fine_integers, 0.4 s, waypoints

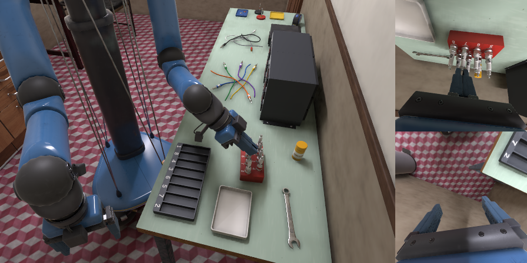R 662 -241 119, 0 0 -100, 21 98 0, 94. L 636 223 105, 52 51 -69, -70 72 1, 5. Camera 962 -150 662, -60 35 -72, 51 86 -1
66233,-24064,11864,3254,31216,-13,9400,63574,22306,10476,-8876,21903,3909,483

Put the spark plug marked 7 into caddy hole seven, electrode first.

66270,-24057,11830,3251,31222,-15,9400,63598,22286,10405,-8884,21924,3892,1583
